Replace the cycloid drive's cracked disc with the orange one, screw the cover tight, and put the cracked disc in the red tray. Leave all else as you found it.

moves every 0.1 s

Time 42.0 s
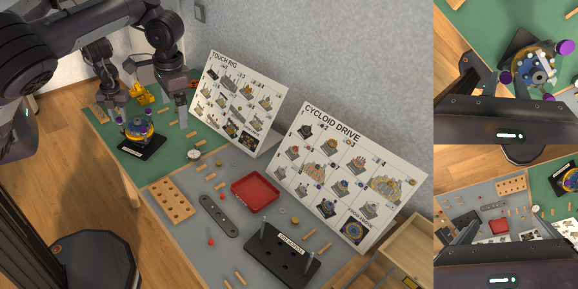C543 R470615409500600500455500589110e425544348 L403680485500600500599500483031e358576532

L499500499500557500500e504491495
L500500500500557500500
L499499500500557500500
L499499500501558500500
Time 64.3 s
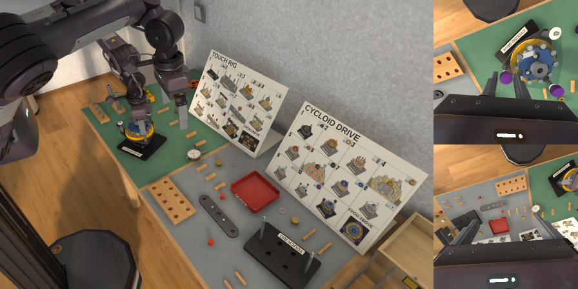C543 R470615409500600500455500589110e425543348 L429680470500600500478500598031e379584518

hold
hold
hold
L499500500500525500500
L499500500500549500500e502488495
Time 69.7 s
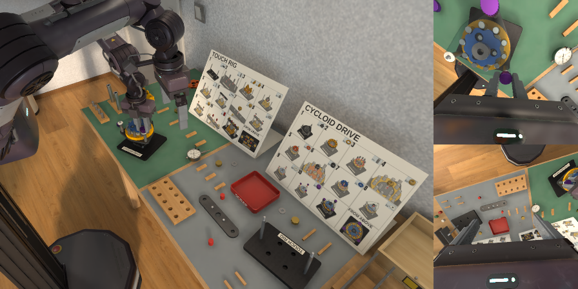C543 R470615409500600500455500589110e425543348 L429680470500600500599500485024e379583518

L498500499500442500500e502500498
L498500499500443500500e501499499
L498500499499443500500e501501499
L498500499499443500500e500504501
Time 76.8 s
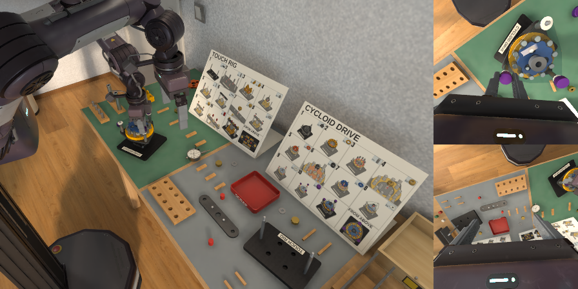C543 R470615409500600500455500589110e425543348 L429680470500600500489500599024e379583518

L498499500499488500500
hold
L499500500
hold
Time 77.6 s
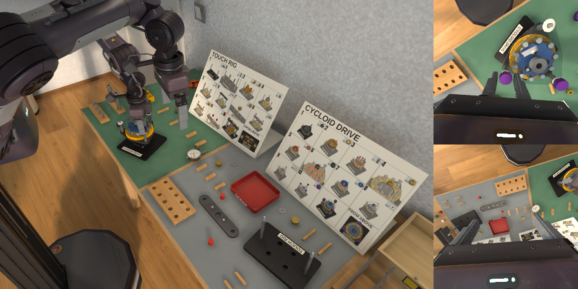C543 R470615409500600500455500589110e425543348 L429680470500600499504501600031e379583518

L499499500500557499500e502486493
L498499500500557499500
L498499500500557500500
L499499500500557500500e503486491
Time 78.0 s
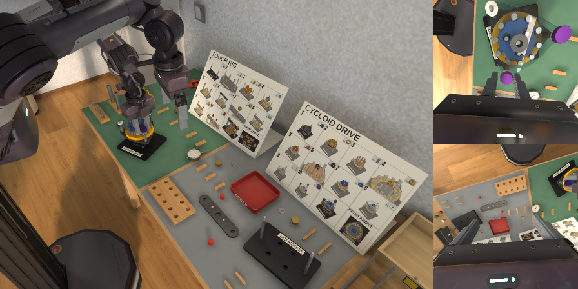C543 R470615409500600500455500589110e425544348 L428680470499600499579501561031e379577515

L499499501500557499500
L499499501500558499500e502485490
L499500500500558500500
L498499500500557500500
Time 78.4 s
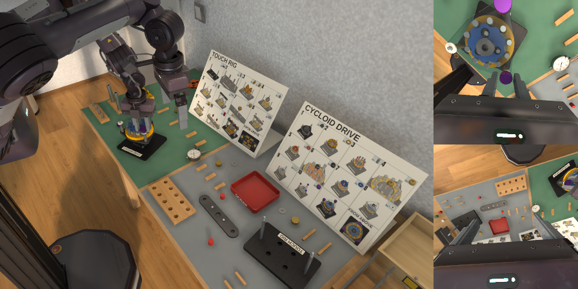C543 R470615409500600500455500589110e425543348 L429680470499600500598500478031e380570511

L498499500500557499500
L498499500500557499500e501493494
L499499500500557500500e502498496
L499500501500558500500e502499497
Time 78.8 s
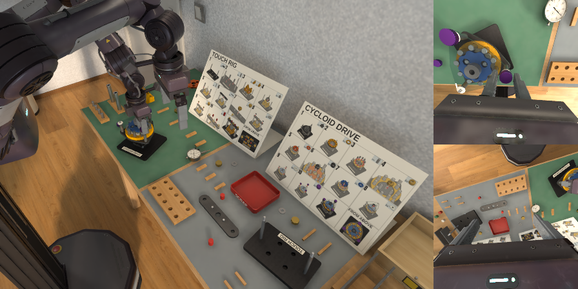C543 R470615409500600500455500589110e425543348 L428680470500600500545500411031e380567509

L499499501500557500500e501501499
L499499500500557500500e501502500
L499499500499558499500e501502500
L499499500499558499500e501501500
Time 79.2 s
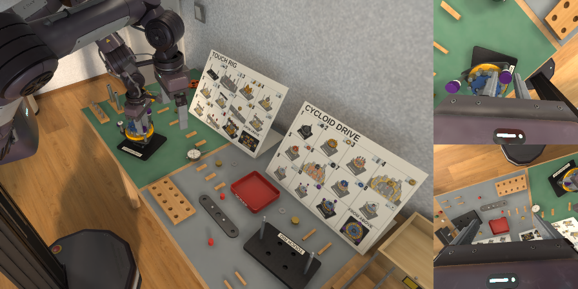C543 R470615409500600500455500589110e425543348 L429679470500600499460499408031e380566509

L498499500500557500500e501500498
L498500500500557500500e502502498
L499500500500557500500e501502500
L499499500500557499500e501501499
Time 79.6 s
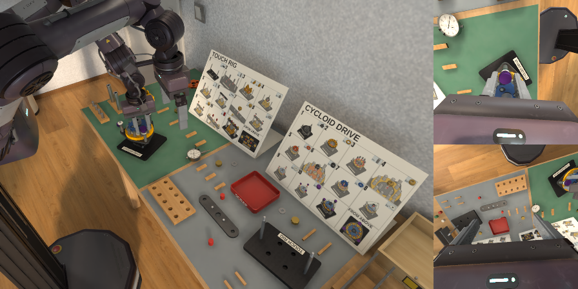C543 R470615409500600500455500589110e425543348 L429680470500600500408500461031e380566508

L499499500500558500500e501501500
L499499501500554500469
L499500501500533500500
L498500500500511500500
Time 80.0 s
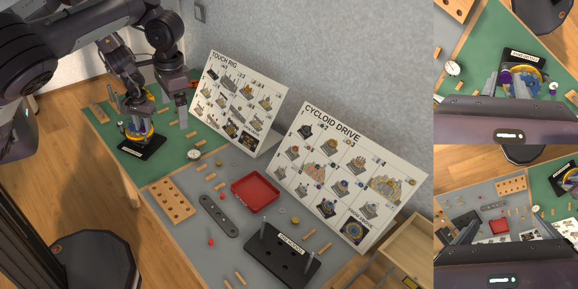C543 R470615409500600500455500589110e425543348 L429680470500600500406500533031e380565507

hold
L499499500
hold
hold
hold
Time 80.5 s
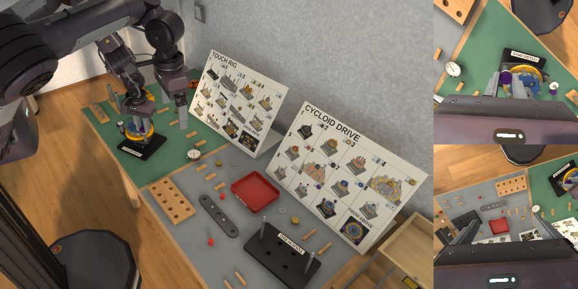C543 R470615409500600500455500589110e425543348 L429680470500600500406500533024e380565507

L498499501500476500500
L498499501500451500500
L498499501500443500500
L498499501500443500500
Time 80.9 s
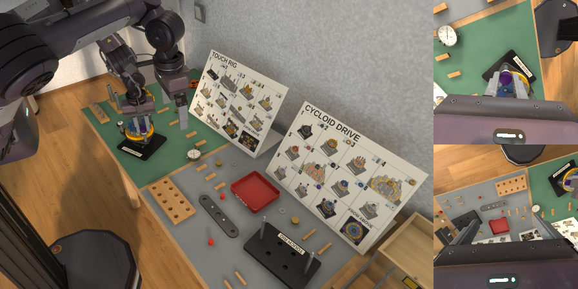C543 R470615409500600500455500589110e425543348 L429680470500600500406500466024e380570511

L498499501500443500500
L498499500500442500500
L498499500500442500500
L498499500500443500500
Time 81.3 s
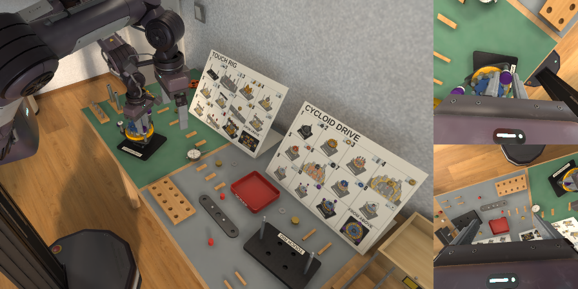C543 R470615409500600500455500589110e425543348 L429680470500600500467500406024e379577515

L497499500500443500500e500513505
L497499500500442500500
L497499500500443500500e500511503
L497499500500443500500e500503501
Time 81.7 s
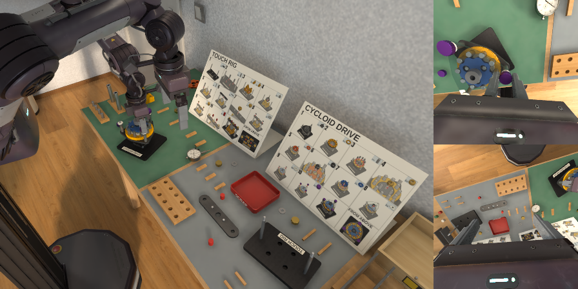C543 R470615409500600500455500589110e425543348 L429679470500600500542500409024e379582518

L497499500500443501500e501503500
L497499500499443501500e501500499
L498499500500442500500e502501498
L498499500500443500500e502498497
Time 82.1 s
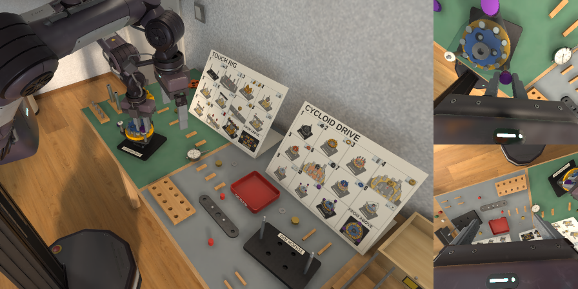C543 R470615409500600500455500589110e425543348 L429679470500600500599500485024e379583518

L498499499500443500500e501500499
L498499499500442500500e501499499
L498499500500442500500e501501499
L498499500500443500500e501501499
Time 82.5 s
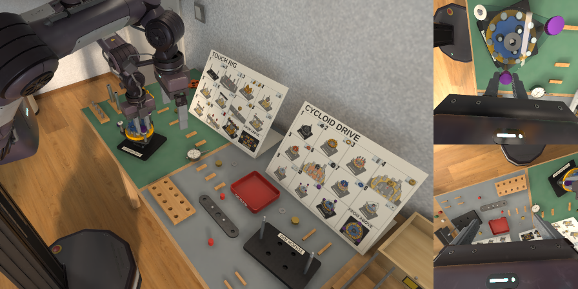C543 R470615409500600500455500589110e425543348 L429679470500600500575500566024e379582518

L498499500500443500500e501501499
L498499500500443500500e502500498
L499499500499442500500e501500499
L499499500499446500500
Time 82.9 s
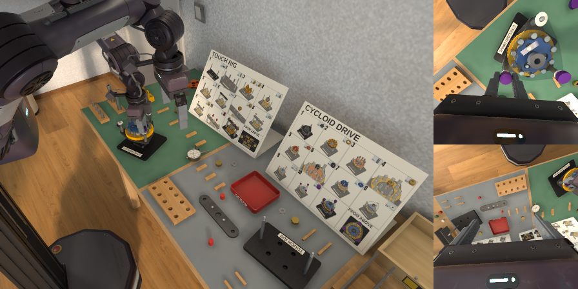C543 R470615409500600500455500589110e425543348 L429679470500600500497500600024e379582518

L499498500500467500500
L498497500500489500500
L499496500
L499496500
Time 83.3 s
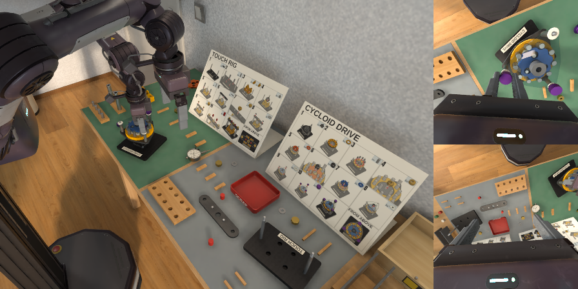C543 R470615409500600500455500589110e425543348 L429678470500600499478501598024e378584518

hold
hold
hold
L498489500
L499480499500502500500e499481495
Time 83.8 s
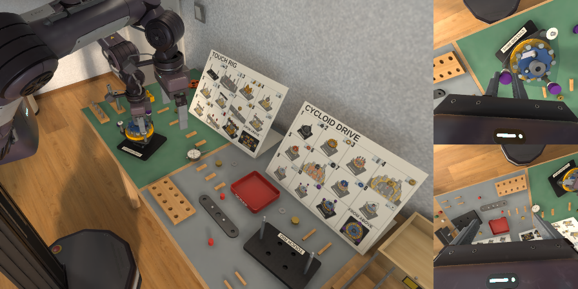C543 R470615409500600500455500589110e425543348 L429676470500600499478501598024e378583518

L500481495500515500500e501474490
L500487489500530500500e505481487
L500493486500542500500e507487486
L501498485500550500500e508489485
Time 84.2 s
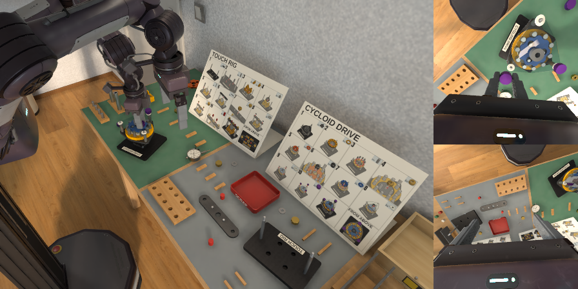C543 R470615409500600500455500589110e425543348 L429670466500600499519501598024e379573514

L501500485500554500500e509494486
L501501485500554499500e509495486
L501502485500554499500e508492484
L501502485500554500500e508491482
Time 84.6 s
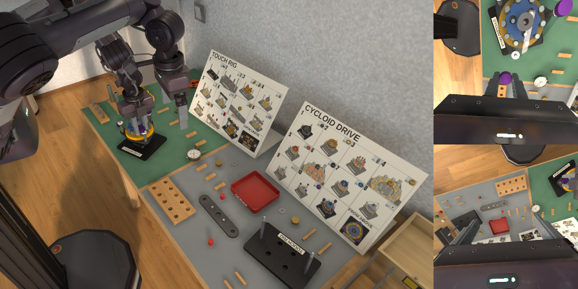C543 R470615409500600500455500589110e425543348 L430671459500600500585500553024e383570507

L501503485500554500500e507491482
L501505486500554499500e507491482
L501507487499555499500e507492481
L500508487499553500500e506493482
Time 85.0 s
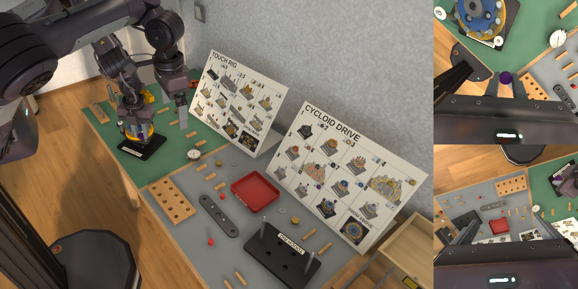C543 R470615409500600500455500589110e425543348 L431674453500600500596500472024e386565499

L500510487500543500500e508498481
L501515487500530499500e510504482
L501527486500516499500
L500539486
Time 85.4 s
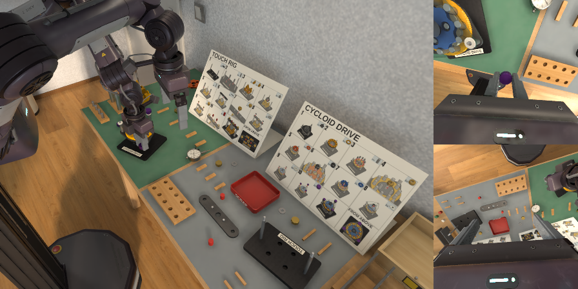C543 R470615409500600500455500589110e425543348 L432682446500600500572500431024e390567491

L500547491
L500549497e514545497
L499543500e509543503
L498534501e506534499
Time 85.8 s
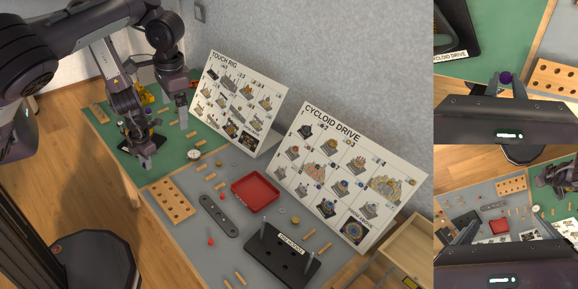C543 R470615409500600500455500589110e425543348 L433702444500600500572500430024e396584489

L498523500e503521499
L498513500e502514499
L498505501500500500500e500509502
Le500503501
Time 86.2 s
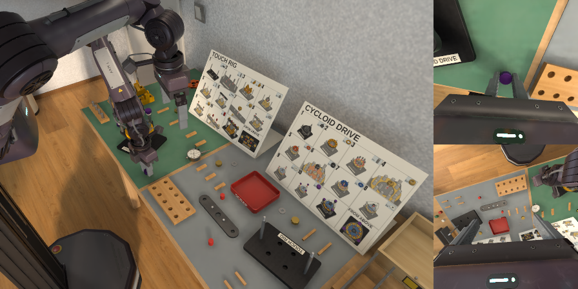C543 R470614409500600500455500589110e425543348 L432710444500600500572500431024e397591489

hold
L500500500
hold
L499499500
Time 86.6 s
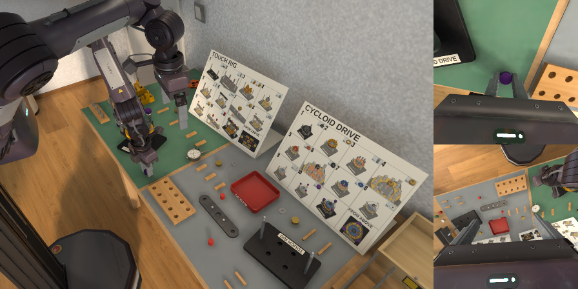C543 R470615409500600500455500589110e425543348 L432710444500600500572500430024e397591489

L499499500500500500514
L499499500500500500511
hold
hold
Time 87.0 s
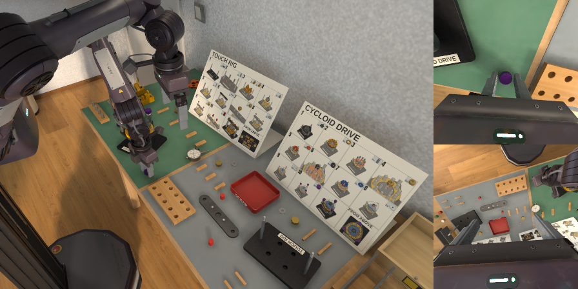C543 R470615409500600500455500589110e425543348 L432710444500600500572500430035e397591489

hold
hold
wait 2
L498485501
L498470501
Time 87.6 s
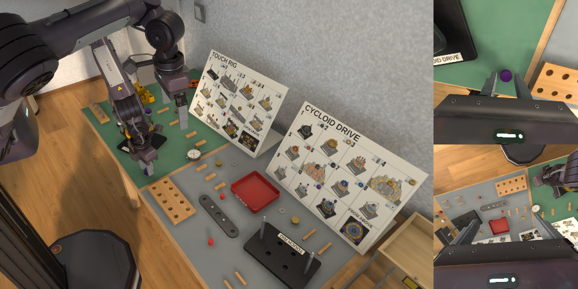C543 R470615409500600500455500589110e425543348 L432705444500600500572500430035e396590489

L499458501
L499451502
L498449508
L497451515500503500505e484467514
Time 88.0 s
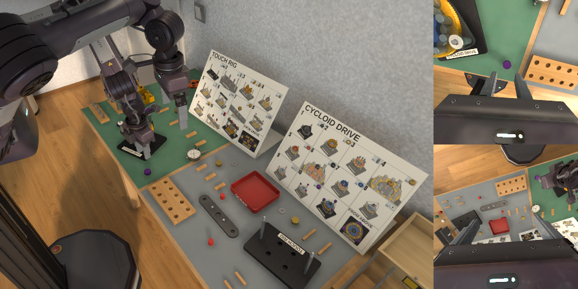C543 R470615409500600500455500589110e425543348 L432684446500600500571500430035e392577494

L497460522500516500500e483468512
L497472528500531500500e483473511
L496482533500543501500e483476510
L496488535500551500500e483478508
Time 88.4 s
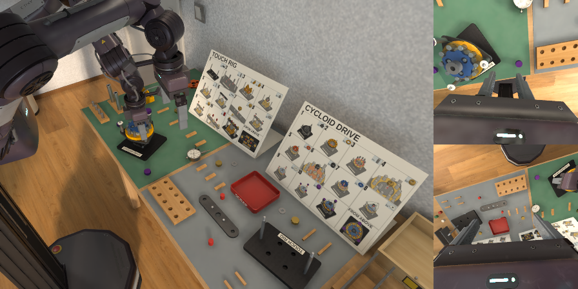C543 R470615409500600500455500589110e425543348 L431673459500600500527500404040e384563500

L496493536500554500500e484481506
L496497537500554500500e486484504
L496499537500554500500e488485503
L496499537500554500500e489487501
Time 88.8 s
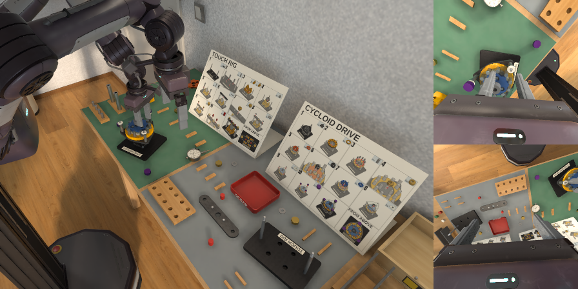C543 R470615409500600500455500589110e425543348 L430672475500600500448500415040e377555503

L495500537500553500500e491488499
L496500536500552500500e492494504
L496499536500552500500e491503515
L496500535500551500500e490510523
